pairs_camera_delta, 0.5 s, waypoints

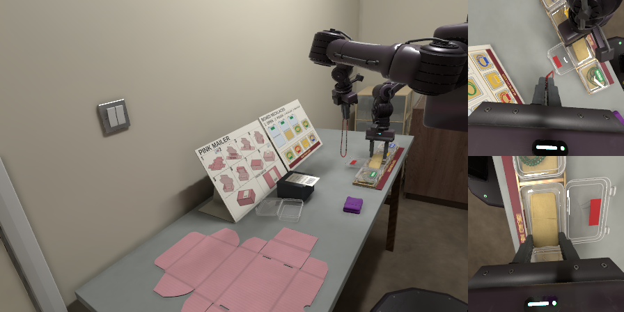R 660 -3 1322, 5 96 28, -79 -14 60, 45. L 497 -178 1280, 29 77 56, 33 47 -82, 3. Base. Camera 605, -11 -93 -36

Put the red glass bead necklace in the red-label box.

R: position x=-3 y=+8 z=-1 grip=+26 | L: position x=+0 y=+0 z=+0 grip=-3 | base forward=+0 left=+0 turn_left=+0.0
